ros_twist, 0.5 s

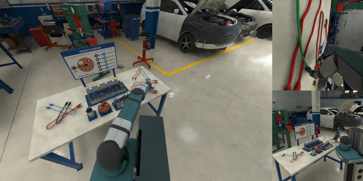R -168 -799 831, -66 -40 -64, 52 -86 0, 18, tips 17 23 125, 15 68 125, 7 43 74. Base. Head -85 45. Camera -53 91 1628, 6 -71 -71, -100 -9 0

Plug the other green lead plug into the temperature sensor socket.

twist: {linear: {x: 0.062, y: 0.062, z: 0.056}, angular: {x: 0.00, y: 0.00, z: 0.05}}
gripper: {position: 0.015}
thumb: {thumb_x: -0.007, thumb_y: 0.004, thumb_z: 0.000}
index: {index_x: 0.000, index_y: 0.000, index_z: 0.000}
middle: {middle_x: 0.000, middle_y: 0.000, middle_z: 0.000}
cmd_vel: {linear: {x: 0.000, y: 0.000}, angular: {z: 0.000}}
head: {pan: 0.00, tilt: 0.00}
